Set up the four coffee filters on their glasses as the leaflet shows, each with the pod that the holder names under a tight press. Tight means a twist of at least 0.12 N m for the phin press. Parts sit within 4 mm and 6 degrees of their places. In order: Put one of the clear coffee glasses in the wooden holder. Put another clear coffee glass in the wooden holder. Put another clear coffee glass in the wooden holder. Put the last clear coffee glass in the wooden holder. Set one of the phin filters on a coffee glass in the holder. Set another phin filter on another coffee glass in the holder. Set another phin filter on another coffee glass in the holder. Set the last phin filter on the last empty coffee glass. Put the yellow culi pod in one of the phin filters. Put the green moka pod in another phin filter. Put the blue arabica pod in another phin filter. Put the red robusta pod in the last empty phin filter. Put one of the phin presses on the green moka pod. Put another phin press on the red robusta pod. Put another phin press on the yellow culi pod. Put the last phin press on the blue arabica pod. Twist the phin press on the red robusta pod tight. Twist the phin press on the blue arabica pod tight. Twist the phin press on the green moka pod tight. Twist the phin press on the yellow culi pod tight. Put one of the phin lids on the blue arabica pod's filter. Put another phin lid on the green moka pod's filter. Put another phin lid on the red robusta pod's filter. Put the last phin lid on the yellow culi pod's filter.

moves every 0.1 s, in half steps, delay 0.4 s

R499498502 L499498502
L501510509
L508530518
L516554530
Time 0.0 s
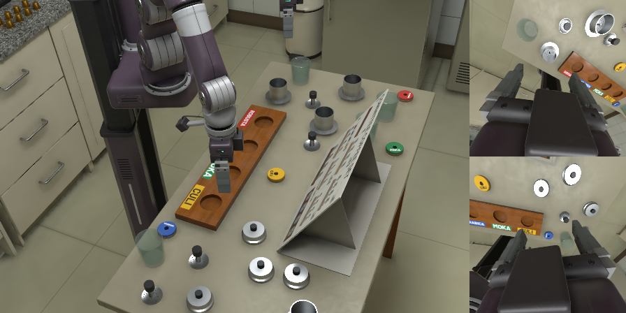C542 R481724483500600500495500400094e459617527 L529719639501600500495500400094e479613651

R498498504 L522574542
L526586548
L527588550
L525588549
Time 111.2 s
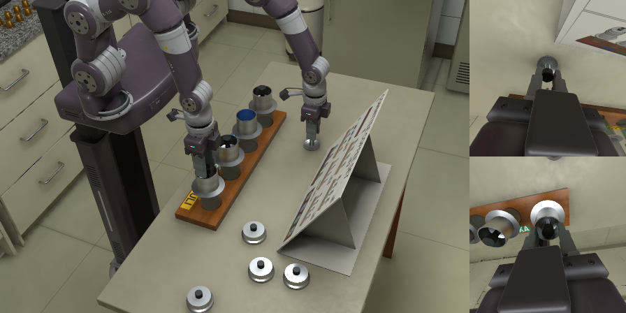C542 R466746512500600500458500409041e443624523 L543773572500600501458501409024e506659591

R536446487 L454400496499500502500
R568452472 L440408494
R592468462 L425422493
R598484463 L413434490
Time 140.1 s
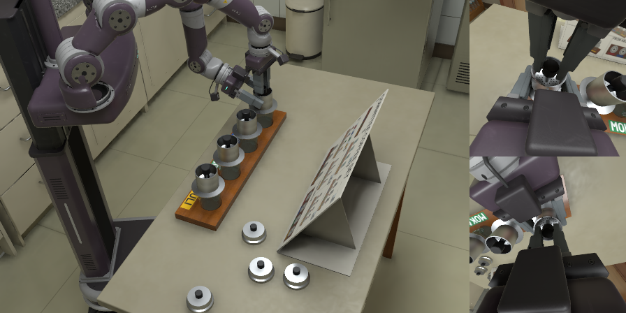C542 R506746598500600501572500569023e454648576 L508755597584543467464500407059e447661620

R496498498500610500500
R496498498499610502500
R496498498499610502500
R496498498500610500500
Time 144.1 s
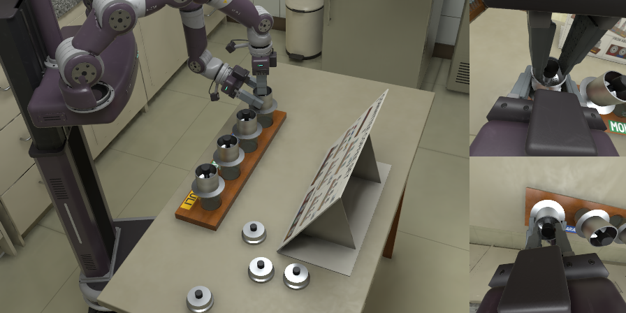C542 R505746598500600500516500401030e453648576 L508755597584543467464500407059e447661620

R498500499500388500500
R498498499500388500500
R497496501500396500500
R497498501500434500500
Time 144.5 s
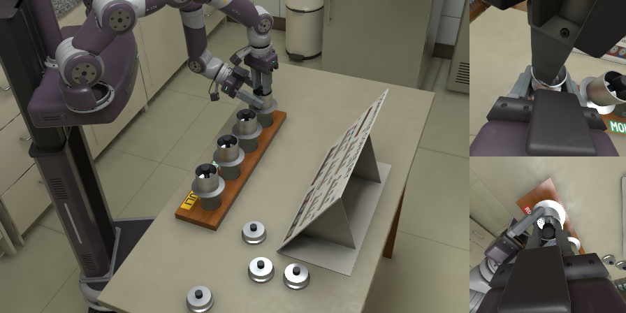C542 R505746598500600500584500446030e453648576 L508755597584543467464500407059e447661620

hold
hold
R498498499501500498500
hold
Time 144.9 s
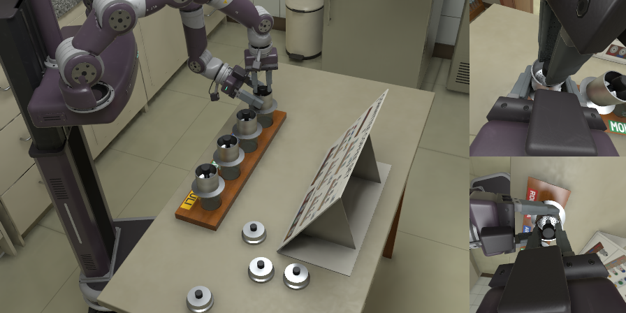C542 R505746598500600500599500513030e454648576 L508755597584543467464500407059e447661620

hold
R496498498500500500481
hold
hold
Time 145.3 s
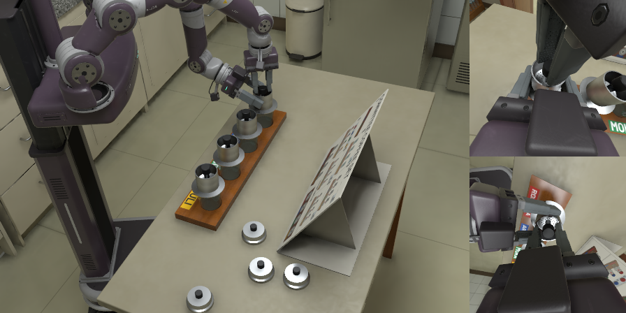C542 R506746598501600501599499515030e453648576 L508755597584543467464500407059e447661620

hold
R496498498499508502500
R496498498499544502500
R498498499500582500500
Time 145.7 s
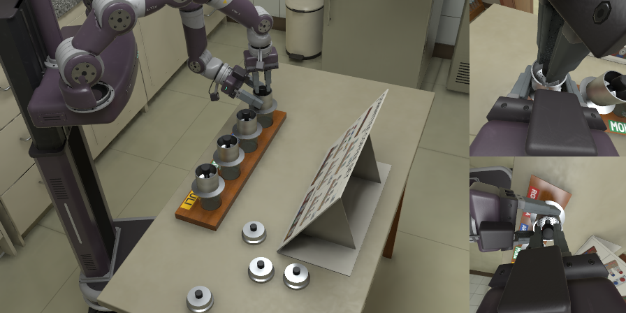C542 R506746598501600501599499515024e453648575 L508755597584543467464500407059e447661620

R496498498500600500500
R496498498499604502500
R496498500499604502500
R496498500499604502500
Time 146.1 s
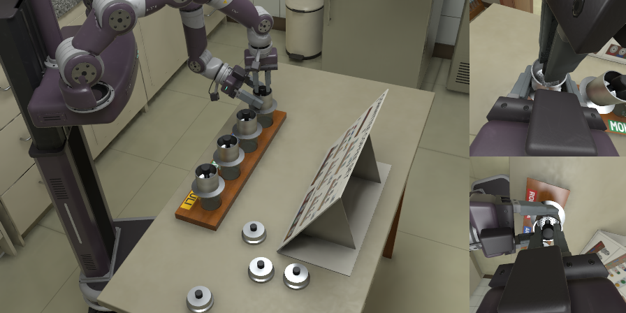C542 R506746598501600501599499483024e453648575 L508755597584544467464500407059e447661620

R496498498500604500500
R496498498500602500500
R496498498500602500500
R496500498500604500500
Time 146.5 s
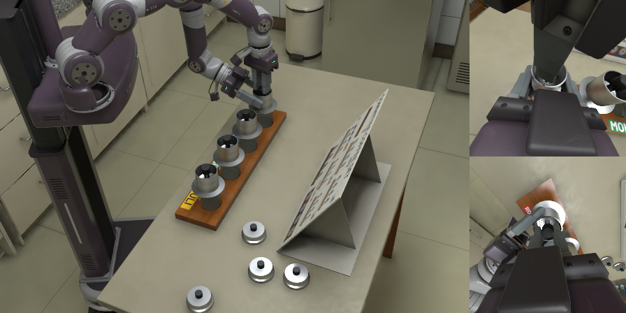C542 R506746598501600500558500419024e453648576 L508755597584544467464500407059e447661620

R496500500500604500500
R496498500499604502500
R498498499499604502500
R498498499500604500500
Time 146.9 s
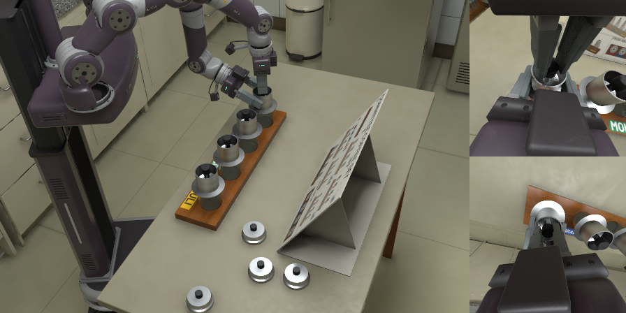C542 R506746598501600500485500401024e453648576 L508755597584543467464500407059e447662620

R496498498500604500500
R496498500500600500500
R496498500500578500500
R496498500500552500500
